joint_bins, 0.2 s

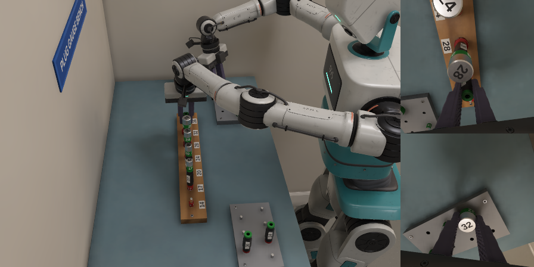R joints 91 58 -103 80 -76 87 -129, 451 -370 41, -22 13 -97, -50 -86 0, 31. L joints 91 -12 -99 41 -75 72 149, 558 -133 81, 4 -26 -96, 99 15 0, 19. Torso joints 389. Base. Camera 416 1013 991, 6 -76 -65, -100 -8 0

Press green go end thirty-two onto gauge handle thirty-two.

128 128 128 127 128 128 128 40 125 128 127 127 127 126 127 19 128 128 128 128
